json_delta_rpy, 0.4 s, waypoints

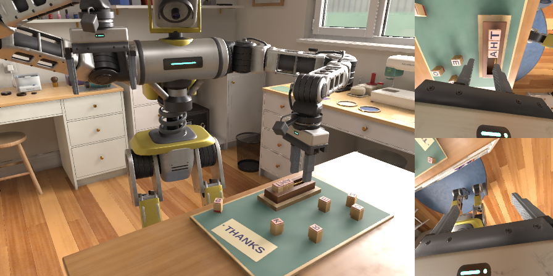R 289 -234 1162, 0 0 -100, 0 -100 0, 110. L 440 190 942, 0 0 -100, -100 1 0, 40. Base. Camera 1034 -283 1314, -87 33 -36, 36 93 -1

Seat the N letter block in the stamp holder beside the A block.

{"right": {"position": {"x": 0.1, "y": 0.2, "z": 0.0}}, "left": {"position": {"x": 52.6, "y": 68.0, "z": 1.3}, "rotation": {"roll": 0.1, "pitch": 0.1, "yaw": -39.3}}}
